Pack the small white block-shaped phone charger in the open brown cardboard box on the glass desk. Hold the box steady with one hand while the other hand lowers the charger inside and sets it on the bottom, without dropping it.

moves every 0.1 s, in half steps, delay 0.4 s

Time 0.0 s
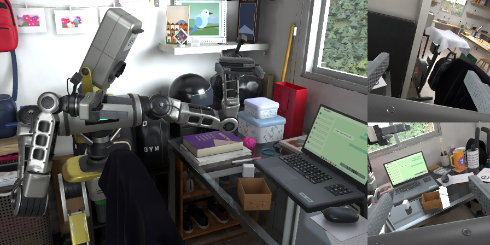C520 R463572477600508506506503400110e392635454 L545551495505507400400495494110e546615574

hold
R500496500 L500496500
R500488500e500488500 L500488500e500488500
R500476500e499476502 L500474500e498476499
R500464500e499464502 L500464500e498464499
R500454500e501454498 L500454500e500454503
R500446500e505444493 L500446500e501444506
R499450502e503450495 L500450500e500450503
R500458500e500458500 L500458500e500458500
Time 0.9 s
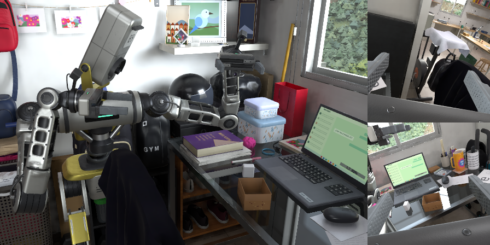C520 R463568477600508506506503400110e392632454 L545547495505507400400495494110e546612574

R500460500e499462502 L500462500e500462497
R500456500e500458500 L500458500e500458500
R500456500e500456500 L500456500e500456500
R500456500e500456500 L500454500e500454500
R500460500e499460502 L500458500e500458500
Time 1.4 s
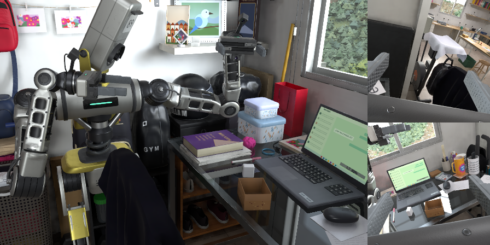C520 R463556478599508506506503400110e393619453 L545535495505507400400495494110e546599575

R500460500e500460500 L500460500e500460500
R500460500e500460500 L500460500e500460500
R500460500e500460500 L500460500e500460500
R500460500e500460500 L500460500e500460500
R500464500e499466502 L500466500e500466497
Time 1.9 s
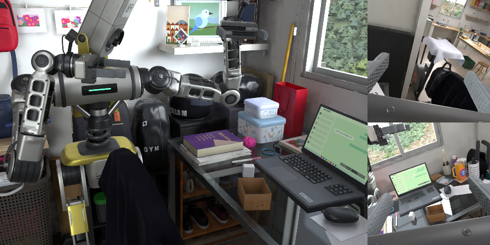C520 R463543478599508506506503400110e393607453 L545522495505507400400495494110e546587575

R500474500e493476507 L500474500e497478493
R500488500 L500488500e497490493
hold
hold
hold
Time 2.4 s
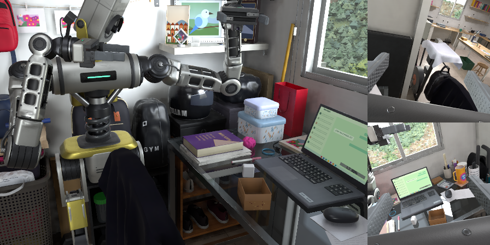C520 R463533477600508506506503400110e393596453 L545512495505507400400495494110e546576575

hold
R526510516500502507460 L509532509507500500460
R553522532501506513460 L517568517513500499460
R569540541500508517460 L526590523516502501460
R568560542501508520460 L526600526519502501460
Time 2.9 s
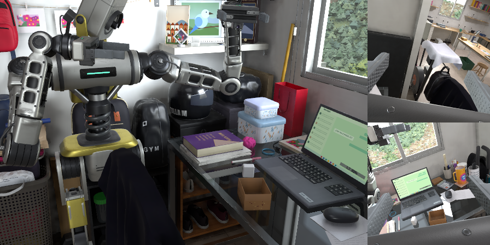C520 R463532477600508506506503400110e392595454 L545511495505507400400495494110e546575574

R558578536500508522460 L526606526522500500500
R549590532500508522500 L528608527523500499500
R542596527501510523500 L528606527523500499500
R539598525502510521500e512532528 L528606527522500500500
R537598524501508520500e508534530 L528606527522502500500
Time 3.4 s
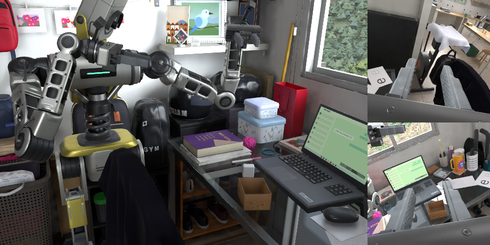C520 R478543487598522500500504400030e401592455 L550532501505520402400496494030e541589571

R537598524501508520500 L528606527522502500500e458534539
R539598525501508520500 L527604528520500499500e457528548
R539598525501508520500 L525604530520500499500e460526540
R542596520501508520500e513492502 L528606527522500500500e462514547
R545594512501506520500e515468481 L528606527522500500500e466508545
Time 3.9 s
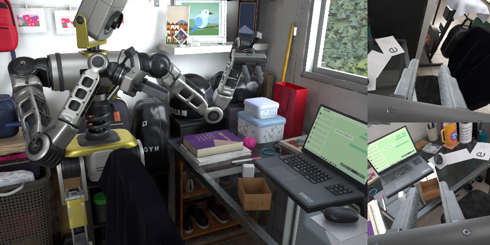C520 R490570493591541492490504401030e405599462 L558562508504539408400497495030e530604573

R548592504499506519500e520466485 L527606528522500500500
R550586498501506516500e525462488 L528606527520500499500
R546568493501504513500e524464490 L525606520520500499500
R535548492501504508500e520480499 L522608510522500500500
R518524495502502504500 L518608498520500499500
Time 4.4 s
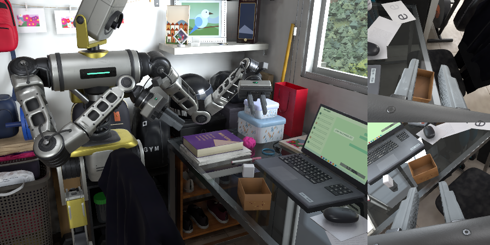C520 R501597498581558486482501402030e408600465 L566591516504556417400498494030e519610585

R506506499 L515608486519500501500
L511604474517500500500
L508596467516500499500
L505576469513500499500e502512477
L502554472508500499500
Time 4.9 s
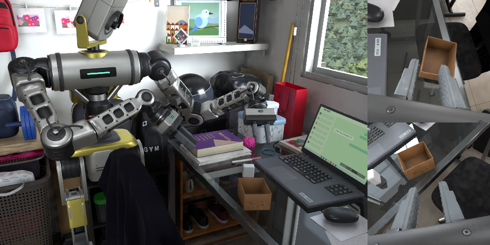C520 R511611497575564484479500402030e414594464 L572621519503571429400499495030e513613588

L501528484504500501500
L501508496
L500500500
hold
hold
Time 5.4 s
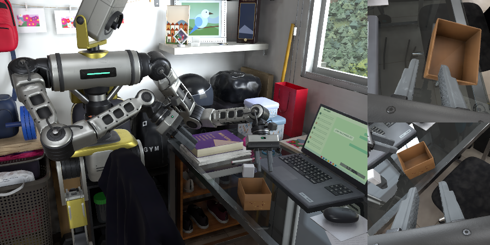C520 R511610497575564484479500402030e414594464 L573642511503579438400500496030e513615584

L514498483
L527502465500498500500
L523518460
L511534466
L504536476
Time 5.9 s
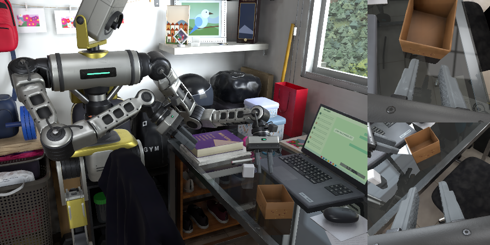C520 R510610497575564484479500402030e414594464 L574643510502579439400500496030e513615583

L503530482
L501520488
L499510494
hold
hold
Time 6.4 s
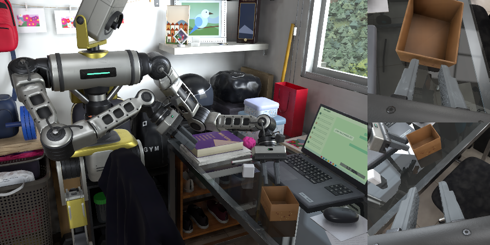C520 R510610497575564484479500402030e414594464 L578648502503579439400500495030e518615577

L500500500500500500470
hold
hold
hold
hold
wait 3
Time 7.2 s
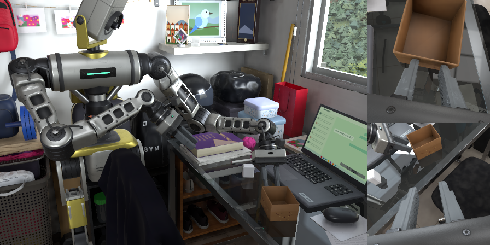C520 R511610497575564484479500402030e414594464 L578651500503579439400500495019e517615575

L501474506500500500530e500498500
L507452507
L528452495500498500500
L549466478
L554482472500498500500
L546492476
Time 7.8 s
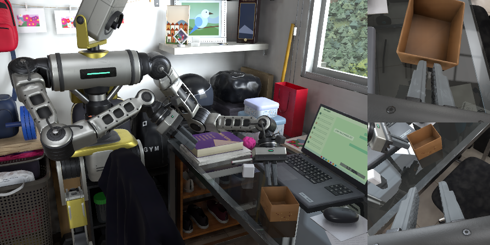C520 R511610497575564484479500402030e414594464 L578647501503579438400500495025e517615575

L526496487
L509498494
hold
hold
L501522488
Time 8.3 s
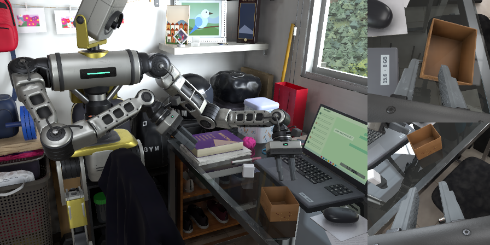C520 R510610497575564484479500402030e414594464 L590641496504579439400500493030e527609568

L502542477
L501546474
L500536478
L501522488
L502510494
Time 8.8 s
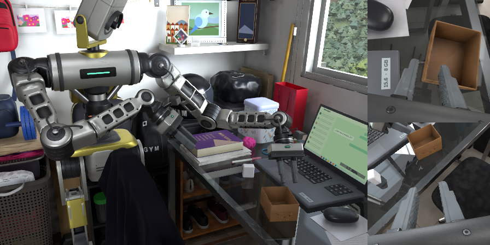C520 R510610497575564484479500402030e414593464 L590644494504579439400500493030e528608567

hold
hold
L499500502500498500470
hold
hold
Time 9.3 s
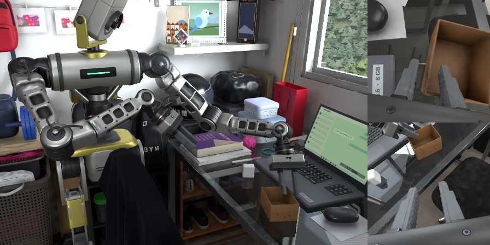C520 R511610497575564484479500402030e414593464 L591651490504579438400500493030e527609562

hold
hold
hold
L494478501500502500500e497502500
L487456505
L460450516500506500500
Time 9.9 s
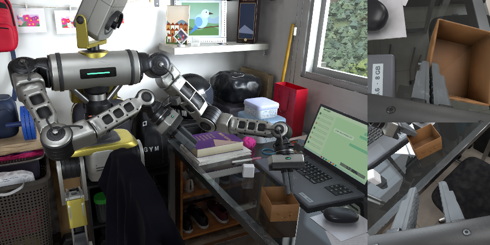C520 R511610497575564484479500402030e414593464 L590651490505579439400500492002e527610562

L431454525500512500500
L415460531500514500500
L408464534499514502500e461520553
L406464534499514502500e457518548
L406464534499516502500e459514545
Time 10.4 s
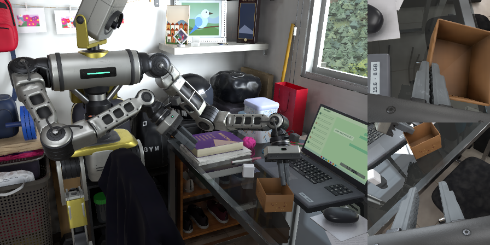C520 R511610497575564484479500402030e414593464 L584642492503579439400501496002e526610566

L406466534500516503500
L408466534500516503500
L411466533500514500500
L418470530500512500500
L435478523500510503500
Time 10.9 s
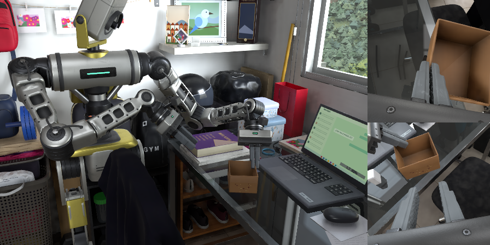C520 R511610497575564484479500402030e414594464 L559632502495579438400501509002e515615581

L456484514500508503500
L478492507
hold
hold
hold
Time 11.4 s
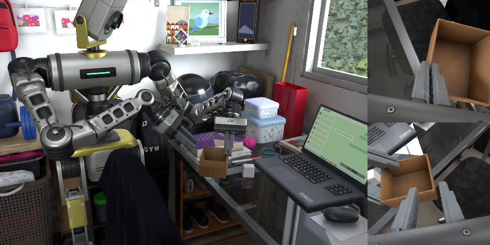C520 R510610497575564484479500402030e414594464 L538624510488579440402500520002e505616591

hold
R515516496
R532534493
R536542494
R533540494
R528534495
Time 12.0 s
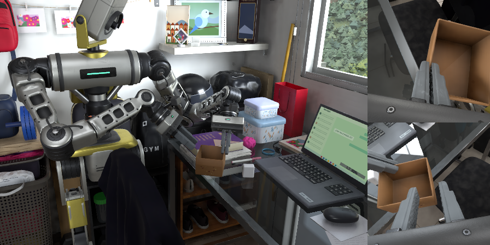C520 R511611497575564484479500402030e414594464 L537623510487579440402500521002e505616592

R521526495
R512516496
R506508499
R503504500
hold
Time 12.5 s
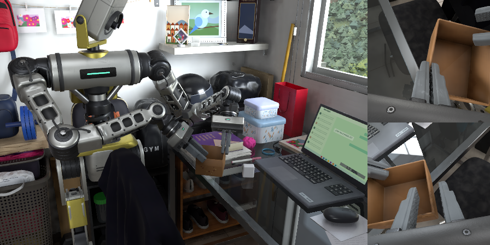C520 R520621495575564484479500402030e416596468 L537624510487579440402500521002e505616592

hold
R500500500500500500470
hold
hold
hold
hold
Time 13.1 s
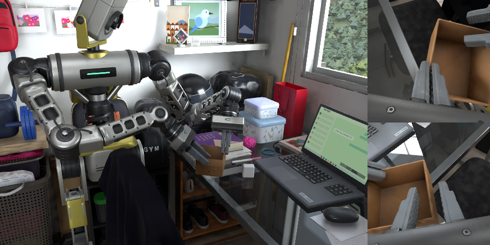C520 R521623495575564484479500402030e417596469 L537624510487579440402500521002e505616592

hold
L498500499500500500522
hold
L500500500
hold
L501486508
L506462523
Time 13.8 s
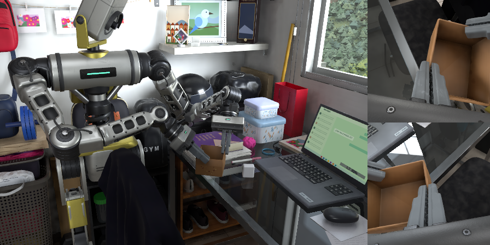C520 R521623495575564484479500402002e417596469 L537624510487579440402500521002e505616592

L512458532500490500500e510480524
L516474533502476501500e495482531
L518492530502468504530
L519508525502464504500
L518518523503464502500
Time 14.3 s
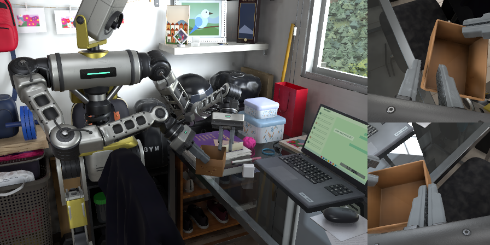C520 R521623495575564484479500402002e417596469 L537620512487579440402500521024e506615593

L518520523503464502500
L520518521503464502500
L518520520503464502500
L517520521504464501500
L518518523503464502500
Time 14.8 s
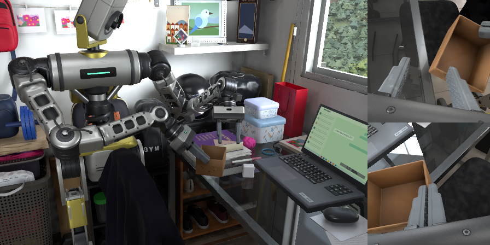C520 R521623495575564484479500402002e417596469 L542618520503580440400498492054e500614598

L518518523503464502500
L517520524503462502500
L516520523503464502500
L516520523503464502500e477514484
L518518523503464502500
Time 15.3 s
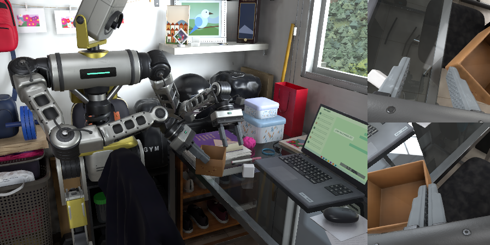C520 R521623495575564484479500402002e417596469 L547623526521582447409496458054e492616599

L517518524503464502500
L514520525503464502500
L514518525503464502500
L516520523503464502500
L516522523504462501500
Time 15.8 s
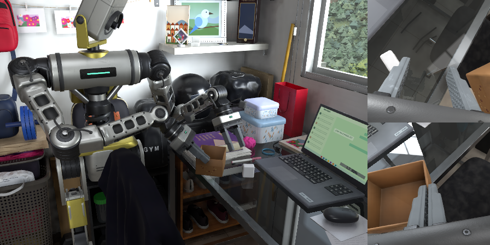C520 R521623495575564484479500402002e417596469 L552629533536584459429496429054e486620596

L515524520504464501500e503500500
L515526517503464502500e516488519
L516528516503464502500e522486518
L516532511503464502500e535478527
L514530508503470502500e549464542
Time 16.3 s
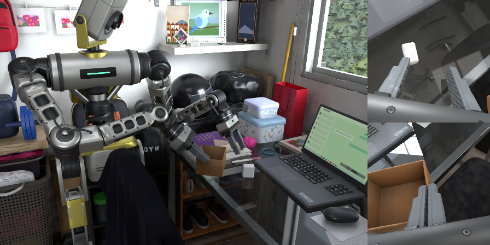C520 R521623495575564484479500402002e417596469 L556634540546586476458497409054e482622592

L511524505502476501500e550462540
L506516502500484500500e536474525
Le515488510
hold
hold
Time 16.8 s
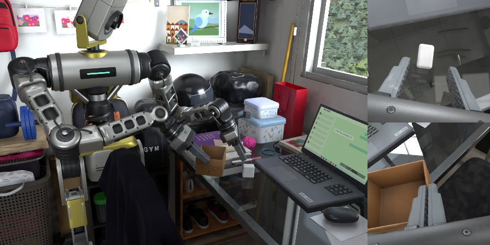C520 R521623495575564484479500402002e417596469 L561642543549587495490500401054e490617599

hold
L509520501
L516538501500502500500e507492507
L519546501e516486511
L519546501e519486511
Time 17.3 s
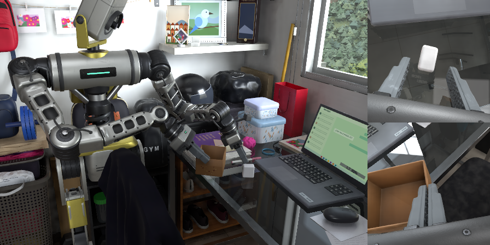C520 R521623495575564484479500402002e417596469 L561644543549587498497500400054e495613602

L516538501e515488506
L512528501e513490502
L507518500e509494501
L503510500e504498501
hold
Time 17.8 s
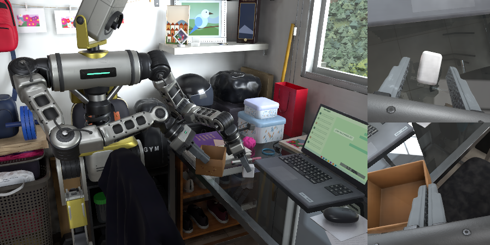C520 R521623495575564484479500402002e417596469 L566655544549587498496500400054e497611603

hold
L500500500500500500460
L501500498500500500460
L501500498500500500460
L500500500500500500490
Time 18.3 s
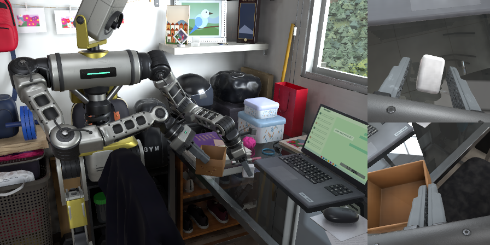C520 R521623495575564484479500402002e417596469 L567658544549587498496500400054e499610604

L500500500500500500490
L500500500500500500490
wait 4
L495480494500508500500
L488456489500518500500
L485436487500526500500
L481426482499532502500
L480420479499534502500
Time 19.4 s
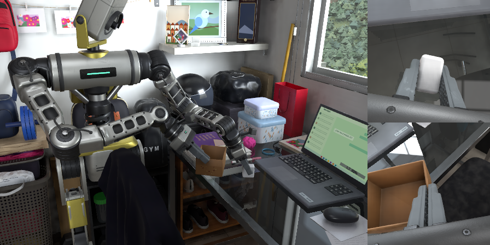C520 R521623495575564484479500402002e417596469 L567658543549587498496500400027e500610604

L480418479500534500500
L480418479500534500500
L479422478500534500500
L477430477500534500500
L474440477500534500500
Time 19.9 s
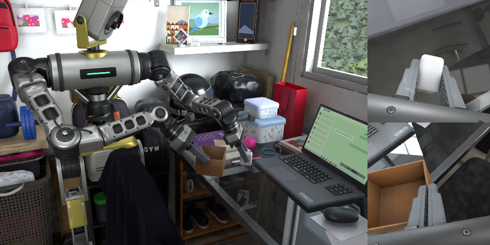C520 R521623495575564484479500402002e417596469 L563641539546587486471500404027e503602610

L473450476500536500500
L471460475500536500500
L471470475500534500500
L471478472500536500500
L469484471500536500500e516484501
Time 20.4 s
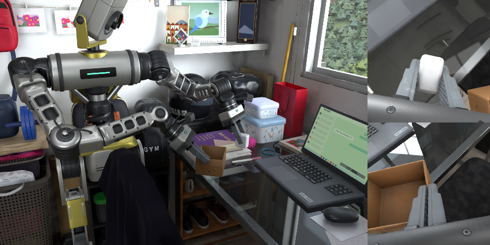C520 R521623495575564484479500402002e417596469 L556621533540587472442500419027e509596612

L468488473500534500500
L467492474500534500500
L466494472499536502500
L465498473499536502500
L465500473500536500500
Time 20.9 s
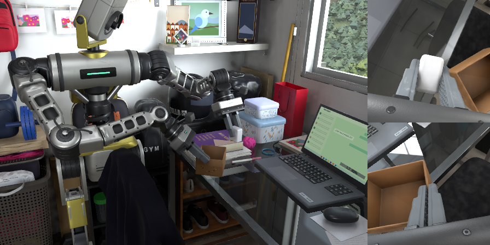C520 R521623495575564484479500402002e417596469 L548613526528587460418500443027e513592612

L465500473500536500500
L465500473500536500500
L465502473500534500500
L467500474500534500500
L467500477499534502500
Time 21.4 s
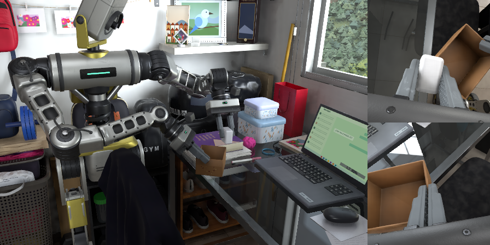C520 R521623495575564484479500402002e417596469 L538612518513587453403500474027e518589610

L469500478499532502500
L475500483500524500500
L482500487500516500500
L492500494500508500500
hold
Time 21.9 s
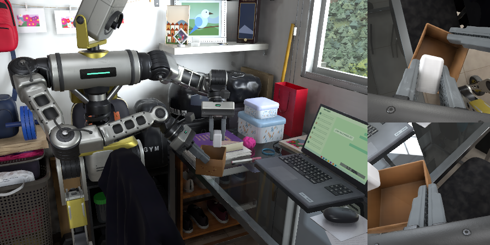C520 R521623495575564484479500402002e417596469 L529612511497588452400500507027e524586606

hold
L500524500e494498508
L498550499
L500564500500502500500
L500564500
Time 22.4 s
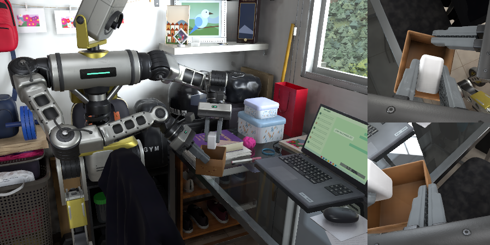C520 R521623495575564484479500402002e417596469 L525612509490588453402500521027e527584604

L499550502
L499534502
L500522500
L500514500
L500506500
